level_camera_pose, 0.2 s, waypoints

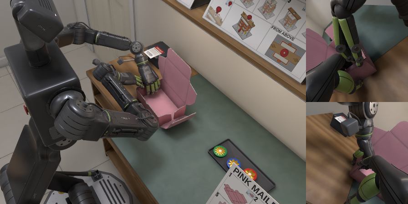R -125 1014 1065, 6 100 8, 81 -9 58, 96, tips 15 -13 123, 21 104 125, 4 108 125, -12 107 122, -28 104 102. L -36 1076 1115, 4 100 -4, -50 5 86, 5, tips 16 -36 124, 21 -55 125, 4 -56 124, -13 -60 121, -28 -63 109. Base. Camera 1893, -1 72 70, 100 1 0
R469753516506600508581491558096t500500500i500500500m500500500r500500500l500500500 L491769529504600496450505586005t500500500i500500500m500500500r500500500l500500500 B500500500

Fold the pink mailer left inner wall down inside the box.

R469754516501600502582498557091i500501500m498475504 L491771529503600496450505586000t503490497i499503499m500504498
